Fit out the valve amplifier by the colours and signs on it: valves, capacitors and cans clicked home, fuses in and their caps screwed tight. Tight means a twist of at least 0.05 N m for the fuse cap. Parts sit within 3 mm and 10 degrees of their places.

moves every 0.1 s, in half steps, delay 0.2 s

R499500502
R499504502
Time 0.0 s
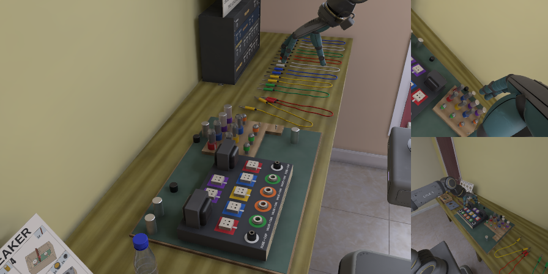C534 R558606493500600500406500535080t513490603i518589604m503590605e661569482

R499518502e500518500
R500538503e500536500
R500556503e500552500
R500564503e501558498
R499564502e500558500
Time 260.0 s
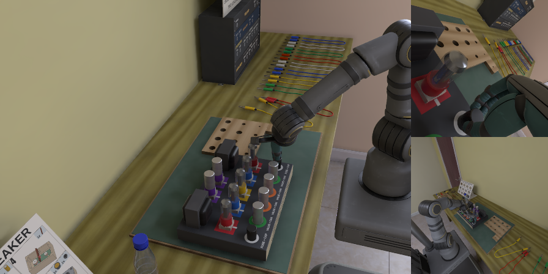C534 R542674480500600499520501598016t513524604i518551605m503553605e606588465

R502500501501656498500
R502500501500654500500
R502500501500646500500
R500500500498608499500
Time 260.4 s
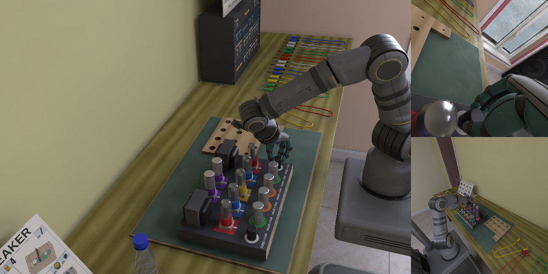C534 R542674480500600500586500550015t513524604i518552605m503553605e592593459

R500500500498564499500
hold
Rt501508498
Rt500506498i499496499m501497499
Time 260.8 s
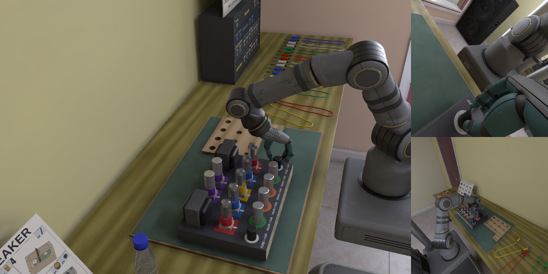C534 R543674480500600500599500486015t513525604i518552605m503553605e585597460

hold
R499500502t500505499i500497499m500498499
R499498502t500502500i500499500m500499500
Rt500500501i501500500m499500500
R499496502t500499500i500501500m500501500
R499494502t500498500i500502500m500502500
R499484502t500497500i500502500m500503500
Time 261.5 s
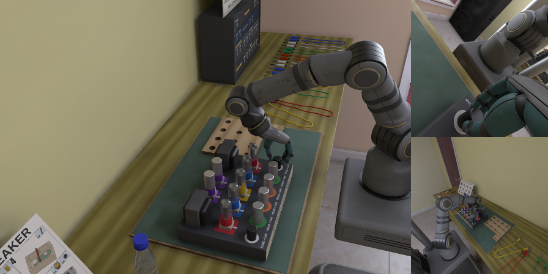C534 R543674480500600500599500484018t513523605i518554605m503554605e585597460

R500474503500492500500t500496500i500503500m500504500
R500474503500454500500t500498500m500503500
R500482503500408500500
R499492502500372500500i500502500m500501500
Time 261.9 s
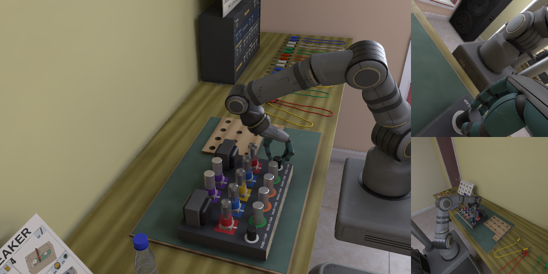C534 R542672480500600500599500485023t513521605i518556605m503557605e585596460

R497498500500354500500
R497498500500348500500t500499500
R496498499500346500500
R496498499500346500500
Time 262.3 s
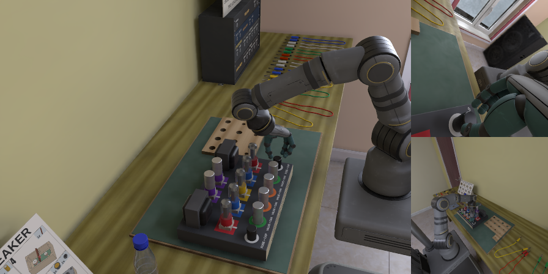C534 R542670480500600500587501549026t513520605i518558605m503559605e594592460

R496498499500346500500
R497500497502346501500
R498500499502346501500
R500500497502346501500
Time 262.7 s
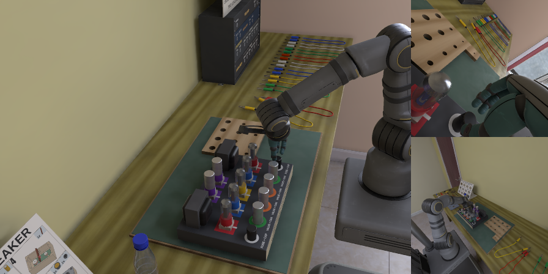C534 R542670480500600499532501595027t513519605i518559605m503559605e605588465

R500502497500354500500e613516596
R503512497500392500500
R504524495500436500500t500504500i499497500m500497500
R503524497t500506500i499495500m500494500
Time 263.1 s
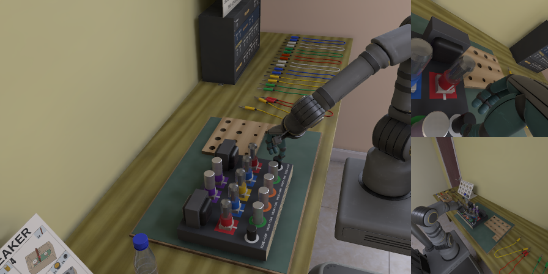C534 R542670479500600500452500588027t513519605i518559605m503559605e623587478

R498518499
R497510503t500505500i500495500m500494500
R496506505500508500500t500499500i500495500m500499500
R496504505500548500500t500501500i500498500m500499500
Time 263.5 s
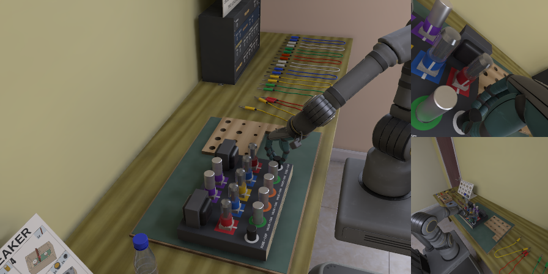C534 R542673479500600500430500571019t513523605i517555605m503555606e628588483

R498504506500594500500t500506498i500498499m500498499
R499504504500630500500t500512497i500497498m500497498
R499502504500646500500t501514496i500495498m500496498
R501502506501652498500
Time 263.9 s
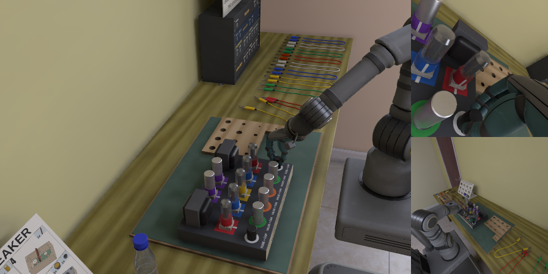C534 R542674479500600499444501583018t513522605i517552605m503553606e624587478

R502500504501656498500i500496499
R502500504501656498500
R503500503501656498500e397536446
R503500503501656498500
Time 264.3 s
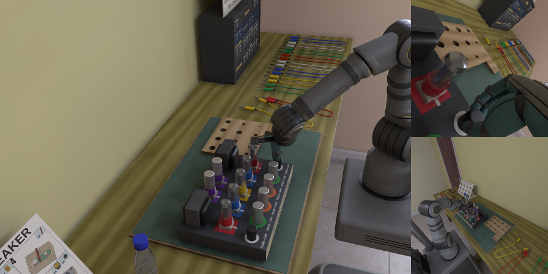C534 R542674480500600499530501595015t513524604i518551605m503552605e602589463

R502500501501656498500
R502500501500656500500
R502500501500648500500
R500500500498608499500
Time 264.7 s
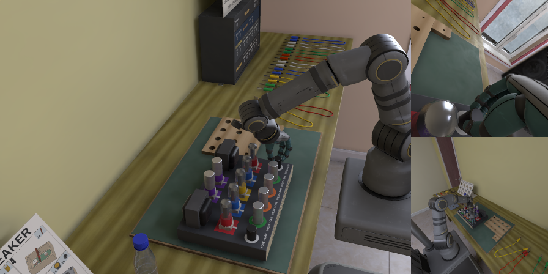C534 R542674480500600500591500542015t513524604i518552605m503553605e589595458

R500500500498562499500
R500500500498526499500
R500500500t501509498
Rt501508498i499496499m501496499
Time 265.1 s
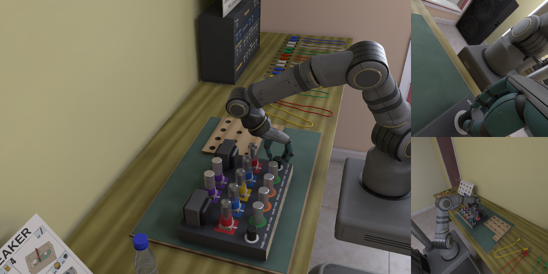C534 R543674480500600500599500487015t513525604i518552605m503553605e585597460

Rt501509498
Rt501507498m500497499
Rt500503500i500499500m500499500
R500498500t500499500i501500500m499500500
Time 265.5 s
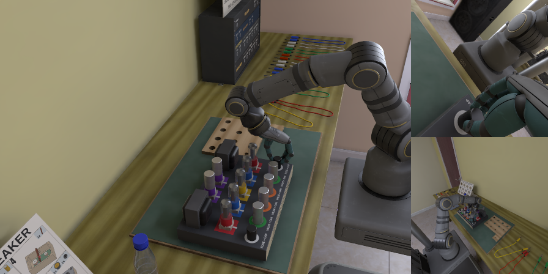C534 R543674480500600500599500484015t513525604i518553605m503553605e585597460

R499496502t500499500i501501500m500501500
R499494502t500498500i500502500m500502500
R499484502t500498500i500503500m500503500
R500474500500492500500t500496500i500504500m500504500
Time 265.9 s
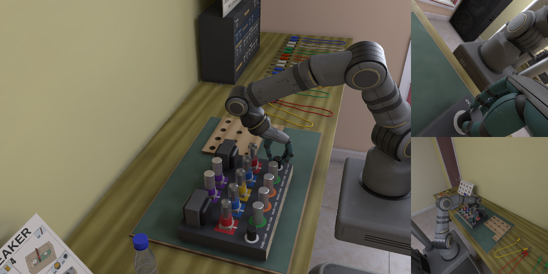C534 R543674480500600500599500484018t513523605i518554605m503554606e585597460

R500474503500454500500t500497500
R500482503500410500500
R499492502500372500500
R497498500500354500500i499501500
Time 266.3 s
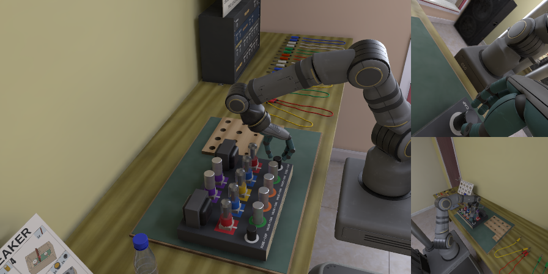C534 R542671480500600500600500496025t513520605i518558605m503558606e586596460

R497498500500348500500
R494498501500346500500
R496498499500346500500
R496500499500346500500
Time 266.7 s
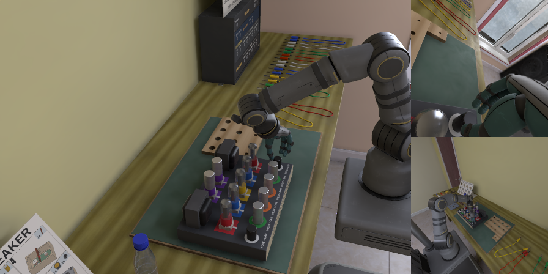C534 R542670480500600499575500566026t513519605i518559605m503559606e594592460

R497500497502346501500
R498500499502346501500
R500498497502346501500
R500502497500354500500e613516599
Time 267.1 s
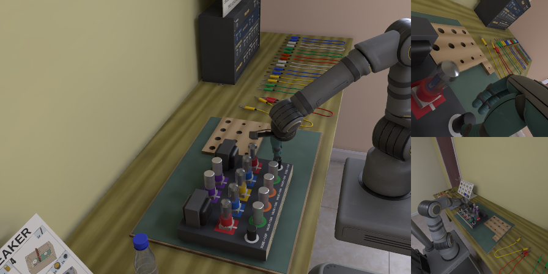C534 R542670480500600499501501600027t513519605i517559605m503559606e610587467

R501512496500392500500
R504524495500436500500t500503500i500497500m501496500
R503524497t500506500i500495500m501494500
R500518500i500495500
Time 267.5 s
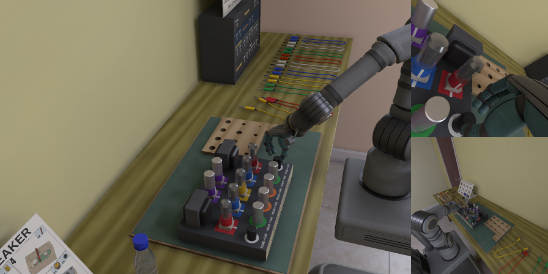C534 R542671479500600500435500576027t513519605i517559605m503559606e627588481

R497510503t500505500i500495500m500494500
R496506505500508500500t500499500i500495500m500499499
R496506505500548500500t500502500i500499500m500498499
R498504506500594500500t500507498i500498499m500498499
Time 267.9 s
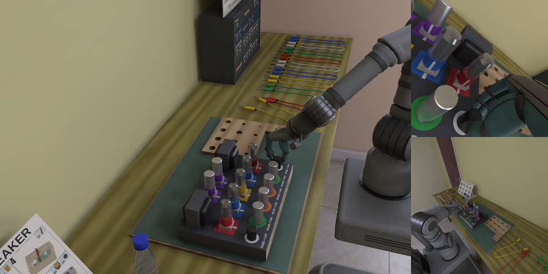C534 R542673479500600500429500571018t513523605i517554606m504553606e628588483

R499504504500630500500t500512497i500496498m500497499
R499502504500640500500t501514496i500494498m500496499
R499502502501606498500
R500500503501564498500t504512497
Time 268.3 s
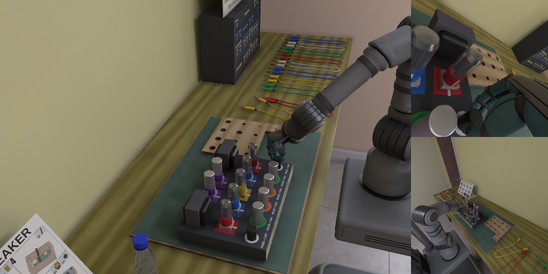C534 R542674479500600499478501598016t511523605i518551605m504553605e615587472

hold
Rm500495498
Rt505512497i499496499
hold
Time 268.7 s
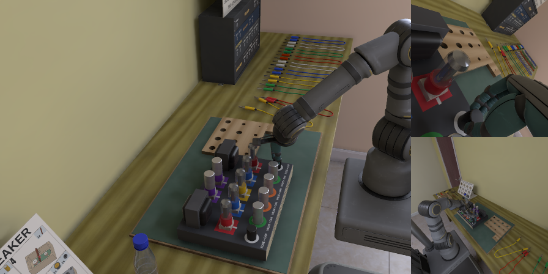C534 R542674480500600500505500600015t510524604i518551605m504553606e609587467

R499500502500508500500
R500500503500548500500t506512497
R502500504500592500500
R502500504500628500500
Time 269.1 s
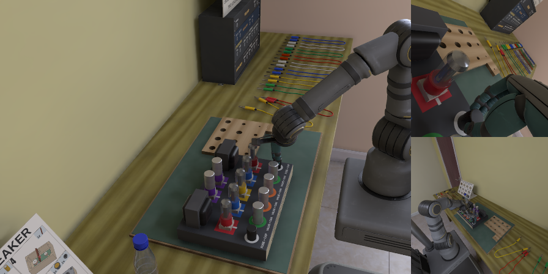C534 R542674480500600500507500600015t510524604i518551605m504553606e609587467

R503500503500638500500t509512497e411532454
R502500501500606500500
R499500502500564500500
hold
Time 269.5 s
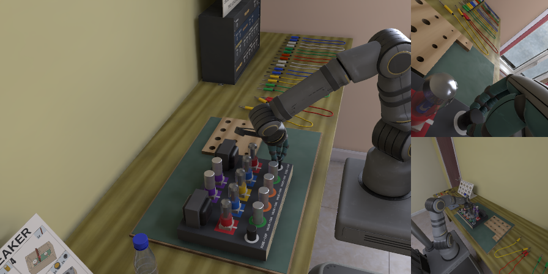C534 R542674480500600500570500572015t506524604i518551605m504553605e596591459

hold
hold
hold
R503500500500546500500
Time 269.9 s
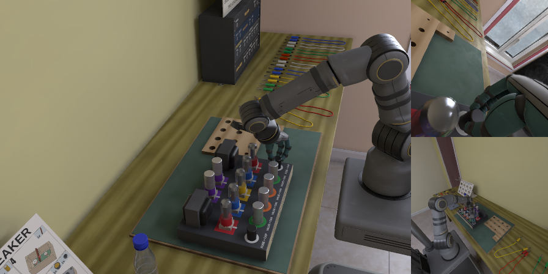C534 R542674480500600500578500563015t510525604i518550605m504554606e593592459

R503500500500594500500t508511497m500493497
R503500500500632500500
R504500498500640500500
R504500495498606499500t506511497m500491497
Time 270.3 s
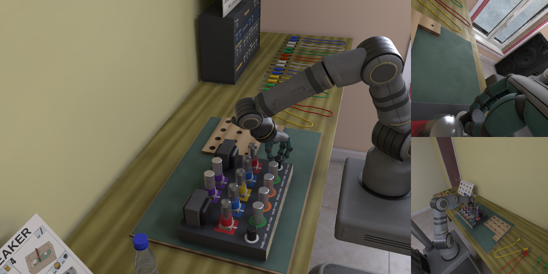C534 R542674481500600500595500531013t513525604i518549604m504554606e588595458

R502498491498564499500t503509498i499500500
Rt500504499m500490496
Rt498503499i500503501
Rm500491496
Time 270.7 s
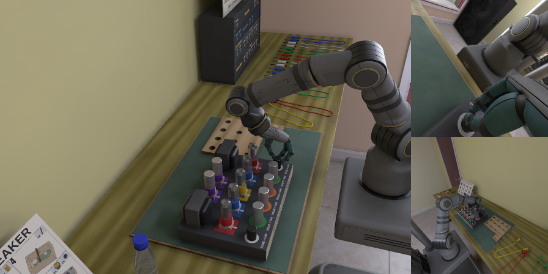C534 R543674482500600501599500486005t518532603i517545603m504554606e584597460

Rt496504498i500501500m500494498
Rt497503499m500495499
Rt499501500m500498500
Rt501499500m500500499
R499496489t501499500i500502500m500501499
R499494489t500498500i500503500m500501499
R499492489t499497500i500504500m500502500
R499486489t499493501i500509501m500505500
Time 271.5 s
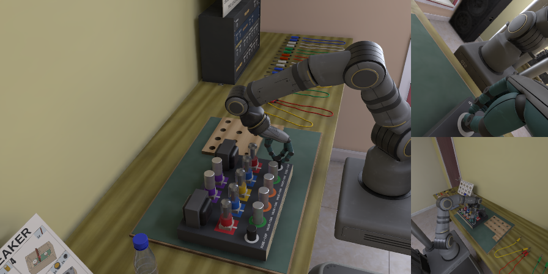C534 R543674481500600500599500484007t518531603i518545603m504556606e584597460

R500466490t497492501i499512502
R499450494499492502500t495491501i499512501m500502499
R500454500500454500500t494493501i498510501m500499500
R500472503500412500500t497496501i500503501
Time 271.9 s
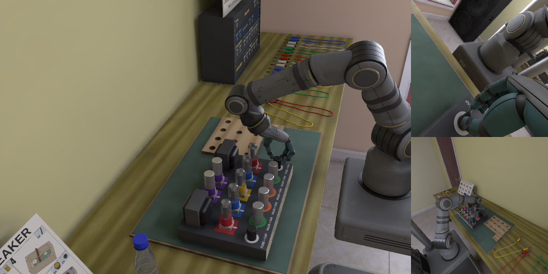C534 R543672480500600500599500484020t518525604i519554604m504560606e585596460

R502488501500378500500t499499500i500499500
R500490500500366500500
R499472502500388500500i500498500
R499450502500418500500
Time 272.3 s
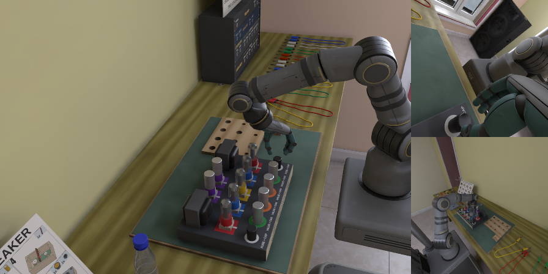C534 R543667480500600500598500519029t513519605i518561606m504560606e590594460

R499434502500444500500
R499424502500456500500
R500422503500462500500
R500424503500466500500
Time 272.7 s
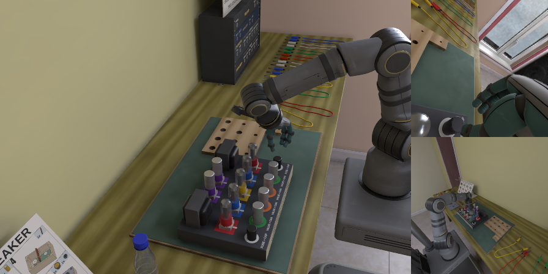C534 R543661480500600500575500566028t513519604i518560605m504559606e599590462

R502444501501476498500
hold
R500488500501494498500
R499496502500498500500
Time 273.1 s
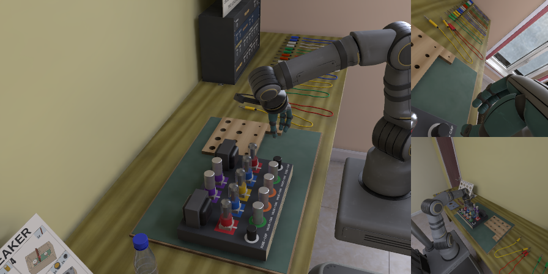C534 R543649480500600500561500579027t513519604i518559605m504559606e605588465

hold
hold
hold
hold
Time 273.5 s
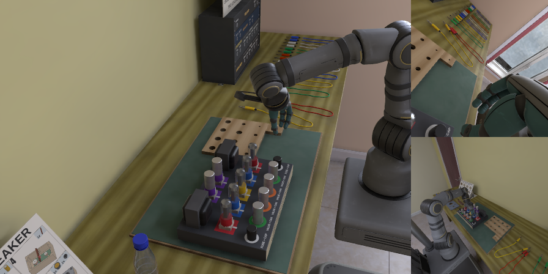C534 R543648480500600500559500581027t513519604i518559605m504559606e606588466

hold
hold
hold
hold
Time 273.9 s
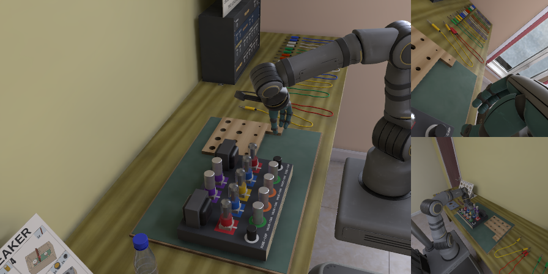C534 R543648480500600500559500581027t513519604i518559605m504559606e606588466

hold
hold
hold
hold
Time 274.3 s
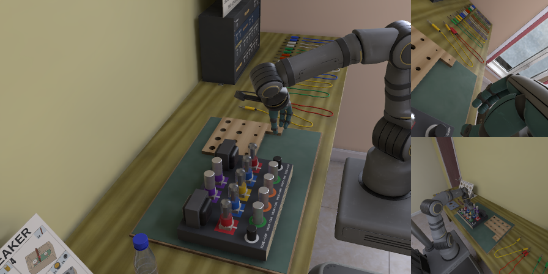C534 R543648480500600500559500581027t513519604i518559605m504559606e606588466

done
